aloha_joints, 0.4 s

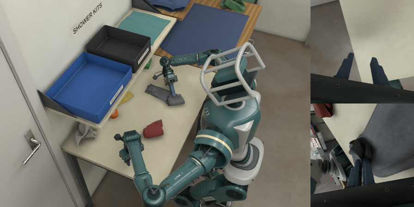R joints 61 53 -75 73 -53 99 -22, 399 -251 815, -54 63 -56, 37 -43 -83, 5. L joints 94 70 -95 120 -91 84 -155, 397 289 888, 6 -3 -100, -43 -90 0, 38. Torso joints 321. Base. Camera -55 982 2255, 28 -59 -76, -91 -41 -1
[1.645, 1.218, -1.659, 2.093, -1.584, 1.475, -2.709, 0.35, 1.071, 0.919, -1.311, 1.282, -0.918, 1.732, -0.391, 0.04, 0.321, 0.000, 0.000, 0.000]

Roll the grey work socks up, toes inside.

[1.645, 1.218, -1.659, 2.093, -1.584, 1.474, -2.709, 0.35, 1.073, 0.921, -1.310, 1.293, -0.920, 1.731, -0.388, 0.36, 0.321, 0.000, 0.000, 0.000]
